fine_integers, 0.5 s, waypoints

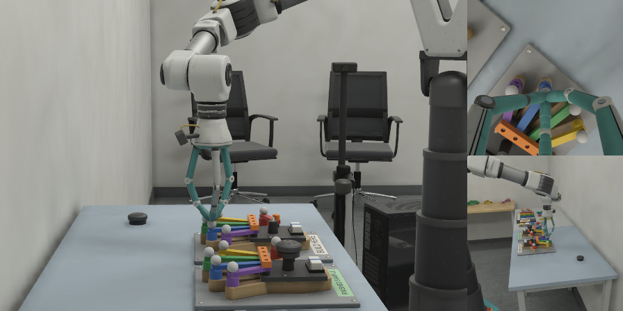R 589 -239 86, 0 0 -100, -57 -82 0, 0, tips 0 -4 200, 5 4 200, -5 3 200. Base. Camera 1692 800 458, -74 -66 -16, -66 75 0
58875,-23939,8602,29957,-9409,-7,0,0,-425,19970,463,355,19967,-494,322,19999,0,0,0

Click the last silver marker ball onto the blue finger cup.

58620,-23922,6318,29952,-9408,-24,0,0,443,19665,-549,-263,19558,600,-300,19584,5,-2,1
